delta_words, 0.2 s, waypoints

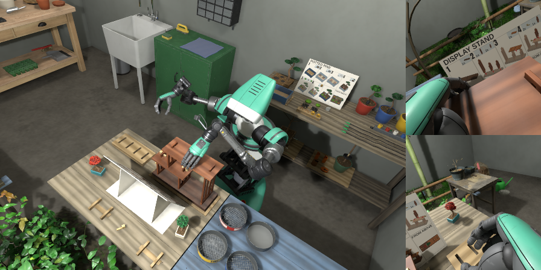R -154 994 1200, -8 73 -68, -99 -2 10, 29, tips 15 25 124, 21 69 125, 4 69 126, -12 70 122, -28 72 109. L 28 1007 876, -17 98 14, 60 0 80, 96, tips 15 19 119, 21 -112 120, 4 -111 122, -12 -111 119, -32 -110 99. Base. Camera 2112, 6 69 72, 100 -9 0

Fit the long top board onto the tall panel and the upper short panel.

R right 0 open 1t500499499i500500500m500500500r500500500l500500500 L down 2 away 1t498483504i500509503m500508501r500506502l500500500 B500500500
